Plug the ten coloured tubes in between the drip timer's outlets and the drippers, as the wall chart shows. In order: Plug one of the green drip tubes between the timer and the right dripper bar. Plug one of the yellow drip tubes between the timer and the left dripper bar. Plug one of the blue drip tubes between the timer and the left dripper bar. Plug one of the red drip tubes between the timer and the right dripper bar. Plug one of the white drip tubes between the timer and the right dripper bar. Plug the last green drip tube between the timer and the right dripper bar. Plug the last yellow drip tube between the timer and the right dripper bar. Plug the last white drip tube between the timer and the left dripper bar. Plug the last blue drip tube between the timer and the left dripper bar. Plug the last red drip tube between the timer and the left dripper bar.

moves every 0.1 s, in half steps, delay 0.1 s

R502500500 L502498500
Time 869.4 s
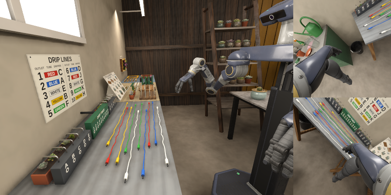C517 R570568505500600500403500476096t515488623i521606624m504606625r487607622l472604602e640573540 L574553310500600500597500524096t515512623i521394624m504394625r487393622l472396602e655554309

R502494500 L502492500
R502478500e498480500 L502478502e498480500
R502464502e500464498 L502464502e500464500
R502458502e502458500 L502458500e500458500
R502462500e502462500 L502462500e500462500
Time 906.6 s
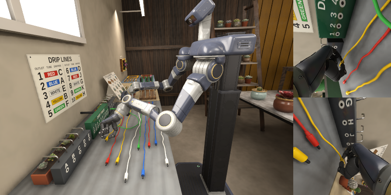C517 R446605566499575566400500499002t518535606i518558608m507545563r490543556l478542551e545569563 L442605409497575434600499495002t518465606i518442608m507455563r490457556l478458551e521570382

R490464406506466494500m500500499e470480501 L493464470496534488500
R492472408506464494500i501490495e470484499 L493470470496534488500t501489494i502511494
R494480410506466494500e472488495 L495474468494534488500
R494484412506466496500e474488493 L495478464494534490500
R496490414504464496500e474486493 L497486462494534492500t501487493i502513492
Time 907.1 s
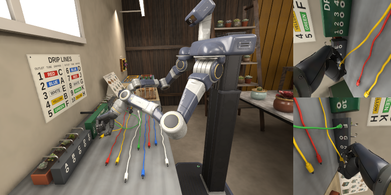C517 R442595541482572567406506468002t518535606i520558608m507545562r490543556l478542551e537565562 L439596401485573433592487464001t518465606i519442608m507455563r490457556l478458551e524566371

R498492416504464494500 L499490462494536492500t501489495i502511494l500500499
R500492416506464494500 L501492462494536494500t502487493i501512492
R500494416506462494500 L503492462494536494500t503486492i499514490
R500496418504462496500 L503494462496536496500t503484491i498516489e531478457
R500496420504464496500t501511495i501489494 L503496462498536498500t503487493i496514491
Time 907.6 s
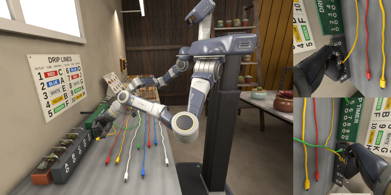C517 R441593517463570562423514438002t518535606i520558608m507545562r490543556l478542551e530562560 L438593391468570437574477437000t516463605i525443608m507455563r490457556l478458550e533562359

R500496418506464494500t501513493i501488492e464476485 L505498462498536498500t504489495i500513492
R500496418506464494500t502511495i501489494l500500499e460472483 L505498462498536498500t504491496i500511493m500499499
R502498418506464496500t502513493i502488492e462476479 L503498460500536500500t505488494i502513492m500499500
R502500416504464496500t502516492i503486491l501500500 L503498460502536500500t502490495i502510494
R502498414504464494500t503518490i504484489 L503500460504538500500t502487493i503512492
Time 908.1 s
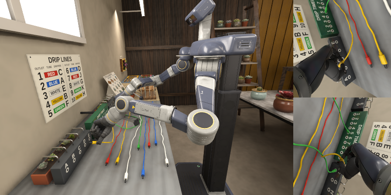C517 R440592494447568550449521417002t518534606i518558608m507545562r490544556l478542550e521556555 L438593381449570450548475416001t518465606i518442608m507455562r490457556l478458550e543556349

R500498412506464494500t503520488i504482488 L501504458504538500500t501489494i502510494
R498500408506464496500t503521486i505481486 L495510458506536500500t501487493i502512493
R498502404504464496500 L491516464506536500500t501485492i502514491
R496506402504466494500e459474441 L484526480506536498500t500489494i502510494m500500499
R492514406504468494500e461476435 L478532494506534498500t500491495i502509495
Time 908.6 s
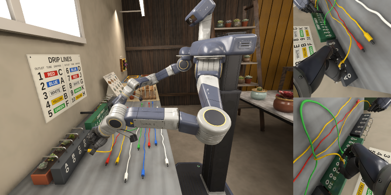C517 R439592468436569533481528406002t518535607i518558608m507545562r490544556l478542551e510550544 L436595370435571473517479404001t519465606i518442608m507454563r490457556l478458550e546553346

R479532430502478498500e475492441 L474534503506524500500
R465548459500488500500 L476532504502512500500m500500501
R464548485 L480524504
R470538499 L486516504
R484520504 L494506502
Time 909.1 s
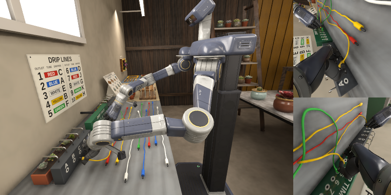C517 R432602450433570524499531405002t518535607i518558608m507545562r490544556l478542551e503548529 L429604370433573488499483401001t519465606i519442608m507454563r490457556l478458550e537555351

Rt502520488i504482488
Rt501516491i503486491m500501499r500500499l500501499
Rt500511494i502490494
Rt501510494 L502500502500502500500
hold
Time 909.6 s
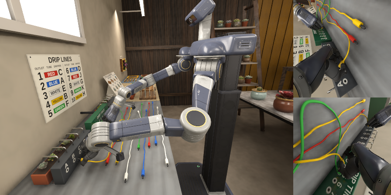C517 R429605451433570524499531405002t518535607i518558608m507546562r490544555l478542550e504549527 L428605370433573488499483402001t519465606i519442608m507454563r490457556l478458550e536555352

Rm500499501l500499501 L502498502
hold
hold
hold
L502496504
hold
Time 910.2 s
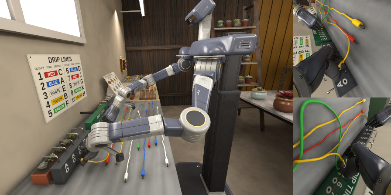C517 R429605451433570524498531405002t518534607i518558608m507545562r490544555l478542551e504549527 L428605370433573488498483401001t519465606i519442608m507454563r490457556l478458550e535555352

L502496502
hold
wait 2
R494500502502500494500 L492504504500500488500
R488502500502498488500 L484508506498500476500
R486500500 L482504504498502482500t499490494i502510494
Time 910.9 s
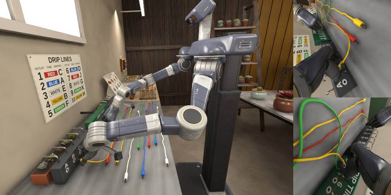C517 R428605451435572524500531405002t518534607i518558608m507545562r490544555l478542551e503549527 L427606371437577488497483402001t519465606i519442608m507454563r490457556l478458550e533554353

R488498502 L488500502t499491495
R492496502498500500500t500510495r500500501l501500500 L494496502
R494496500 L494494502500500500500i500509495
R492498502 L494494500
R488498502 L494494502t501490495i500510494
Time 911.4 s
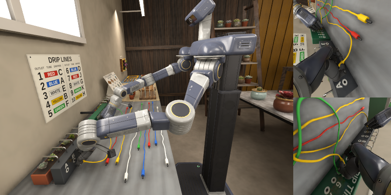C517 R425605451437574523501531405002t518534607i518558608m507545562r490543556l478542551e502548524 L424607371442581489495483402001t517465606i520442608m507454563r490457556l478458550e525550356

R486498504t500511494 L492492502t502488494i501512492
R486498504t501514492i503488492 L488490500t502486493i502514491
R490500504t501516491i503486491 L486490500t502484491i501516489
Rt501518490i504484490 L484490502t502482491i502518488
Rt501520488i504483488 L488494502t501481490i504520486
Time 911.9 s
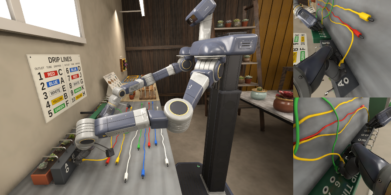C517 R423605451437574523501531405002t519534607i518558608m507545562r490543556l478542551e502547522 L423605370442581489495483402001t519464605i518442608m507454563r490457556l478458550e523549357

Rt501522487i504481487 Li505520486
Rt501522486
L498494504i504520485
hold
Rt500517490i502485490 Lt500486492i503516489
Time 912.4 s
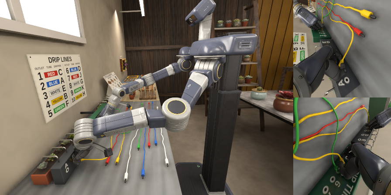C517 R423605451437574523501531405002t519534607i519558608m507545562r490543556l478542551e502547522 L421605370442581488495482402000t519463605i518442608m507454563r490457556l478458550e522549358

R500500502t500506497i501494497 L500496502t500495498i501506497
R502500500t500499500i499501500 L502498500t499501500i499499500
R504500500t500497500i499502500 Lt500502500i499498500
Rt500496501i499504500 Lt500504501i499497500
R508500502t500496500i499504500 L506498502500498504500t500504501i499496500
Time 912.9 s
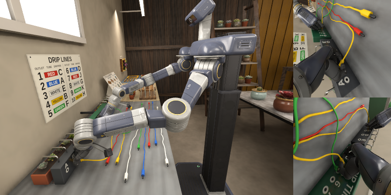C517 R423605451437574523501531405005t519532607i519559608m507545562r490543556l478542551e502547522 L421605370442580488495482402003t519465606i518439608m507454563r490457556l478458550e522549358

R512500502500500504500 L512498502500498508500
R520500502500502506500t500499500i500503500m500499503r500499502l500499501e502500514 L522498504500500514500t499501500m500501504r500501502l500501501e540520481
R526500501500502508500m500499504r500498503l500499503 L528496505500500518500t499501499i500499499m500501506r500502506l501502505e552526479
R518498502t499501500i500501500m500500506r500499503 L520496504500498514500t499501500m500500506r500501505l501501504
Rm500500506r500497504l501499505 Lm500500506r500501503l500500504
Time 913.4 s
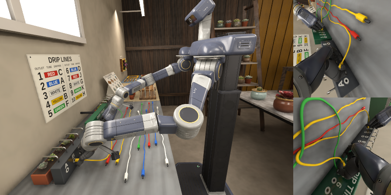C517 R427605450434571524499531405010t519529607i518564608m507544566r490542558l478541553e502548525 L425605371433574488498482402008t519469606i518436608m507455568r490459560l478460554e531553353

Ri499500500m500500506r500497504 Lm500501505r500500502l501501504
Rm500500505r500498504l500500503 Lt499501500m500501504r500500502l501501504
Rl500500502 Lr500500502
Rr500500502l500500502 L504496502r500500502l500500502
Lr500500502
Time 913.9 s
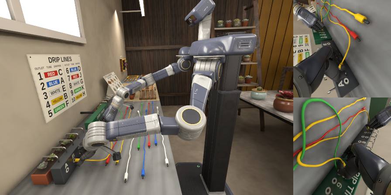C517 R427605450434571524499531405009t518530607i518564608m507544574r490539564l478540558e503548526 L425605371433573488499483402009t517470606i518435608m507456574r490459563l479461559e533554353

Rr500501501
Rr500501501 Lr500501501
Rr500501501l501499501 Lr500501501
R502498504
Rr500500501
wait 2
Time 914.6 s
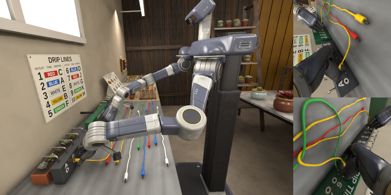C517 R427605451434571524499531405009t518530607i518564608m507544574r490540566l479539560e503548526 L425605371433573488499483402009t517470606i518435608m507456574r490460566l479461560e533554353

R504498504t500505500i501495500 L504498502t500495500i500505500
R506498506500500502500 L506500504500502500500
R504498506i501495500 Li500505500
Ri500495500 L502498502i501505500
R502498500i500495500 L500496502i501505500
R500496496t499501500i500495500 L500494502t500499500i501505500
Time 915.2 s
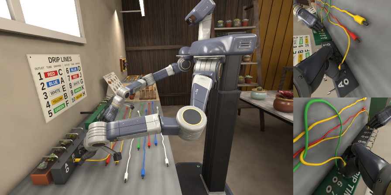C517 R427605452433570524499531405001t518535607i519558608m507544574r490540566l479539560e503548527 L426605371433573488498483402001t517465606i518441608m507456574r490460566l479461560e533555353

R496496498t500503500i501495500 L496494502t500498500i500505500
R492498502t500499500i500499500 L492496502t500497500i500505500
R488498504t500505497i501495497m500500499r500500499l500500499 L490496502t500499499i500502498
R486498506t501509495i502491494m500500497r500500497l500500497 L484496502t500494496i501506495m500500498r500500498l500500498
R482498506t500513493i502488492 L482498500t501488494i503511493m500500497r500500497l501500497
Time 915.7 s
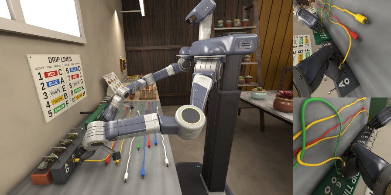C517 R427605451433570524499531405000t518535607i519554608m507544574r490540566l479539560e502548525 L425605371433573489498483402000t518465607i519446609m507456574r490460566l479461560e532554354

R480498508i502488493m500500497r500500497l501500497 L480498502t500487494i502512494m500500497
R478498508t499512494m500500497r500500497l501501497 L480498500m500500497r500500497l501499497
R476498508m500500497r500500497 L478498500m500500497r500500497
R476496510 L482500500t499487493m500500497l500500498
Rm500500497r500500497l500500498 Lm500500497r500500497l500500498
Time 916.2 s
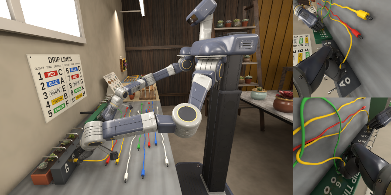C517 R425605451433571524499531405000t519535606i519554608m507544569r490540561l479540555e502548524 L423604371433574489498483401000t521465606i521446607m507456569r490460561l479460555e529553355

R490496506 L492500500
R498498504 L500502500m500500497r500499497l500499498
R500498504m500500497r499501498l500501498 L502502500
Lm500500497l500499498
Lm500499498r499499499
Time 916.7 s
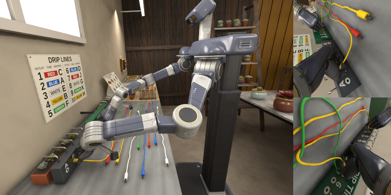C517 R425605451433570524499531405000t519535606i519554608m507544566r491540558l479540553e502548524 L423605371433573489498483402000t521465606i521446607m507456565r491459558l479460553e530554355

Rm500501499r500502499l500501499
Rr500501500
R500498504t500508495i502493495m500500502r500500501l500500501 Lr500498499l500499499
R502498502t499501499i500503499m500499506r500499506l501498506
Rt499495500i499509500m500497509l501498505
R504498500t499493501i498510500m499499509l500499506
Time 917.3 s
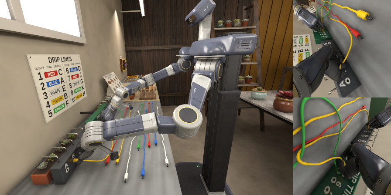C517 R425605451433570524499531405000t518536606i519556607m507544567r490540560l479540554e502548525 L423605371433573489498483402000t520465607i521446608m507455563r490457556l478458551e530554354

Rr500500502
R506500502t500498500r500500502l500499502
R508500502r500500502l500500501
R510500502r500500502l501500501
R508500502r500500502
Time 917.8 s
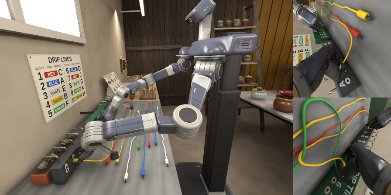C517 R426605451433570524499531405009t518530606i518565608m506543574r490540564l478539559e503548525 L423604371433573489498483402000t520465607i521446608m507455563r490457556l478458550e530554354

hold
hold
hold
R502498502
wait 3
Lt498491495i500507495m500500502r500501502l500501501
Lt498499498i499498498m500501506r500501504l501502506
Lt497504500i498491500m500503509r500503507
Lt497506501i498490501m500501508r500502507l501502507
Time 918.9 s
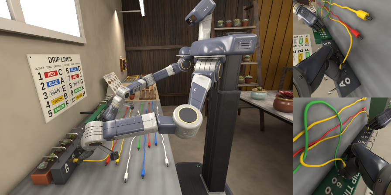C517 R427605451433570524499531405009t518530606i518565608m506543574r490540566l479539560e503549526 L423605371433573488498483402000t520465606i520445607m507456565r490458558l478459552e530554354

L502498502t497507502i497490501m499500505r500501505
Lt498506502i499497500r500500502
Lr500500502
Lt500500499
Lt500498499
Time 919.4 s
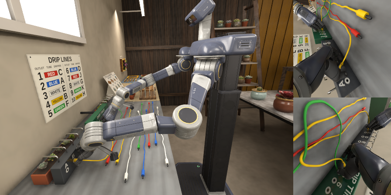C517 R427605451433570524499531405009t518530606i518565608m506543574r490540566l479539560e503548526 L423605371433573488498483402011t517472607i518435608m506457574r490460566l479461559e530554354

R506496502 L504494502
R514480502 L512484502
R524462504500502500500 L518470502498498500500
R536452511498508502500e501486528 L524460502494490500500e527484473
R543454525496516502500e505490536 L530458499490480500500e535478467
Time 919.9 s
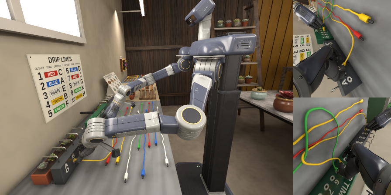C517 R430600451433570525497531405009t518530606i518565608m506543574r490540566l479539560e503548528 L425601371433573486500482402009t517470606i518435608m506457574r490460566l479461559e532554353

R545468535496522502500 L536466499486472500500
R543482543496526504500 L540476499484468500500
R539490545496526504500 L540484499484466500500
R535492545496526504500 L540488497486466498500
R535496543496528504500 L540492497488466496500
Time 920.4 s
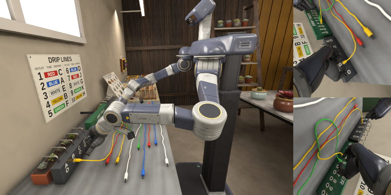C517 R442593462437569536476526407009t518530606i518565608m506543574r490540566l479539560e507549538 L435594369440569459527468409009t517470606i518435608m506457574r490460566l479461559e543548344

R535496543496528504500 L538494495490464496500
R535496543496528504500 L538494495492462498500
R535496543496530504500e516516516 L538494495494462498500
R535496543496530504500 L538494495496462498500
R533496543496530504500 L538496495500462500500
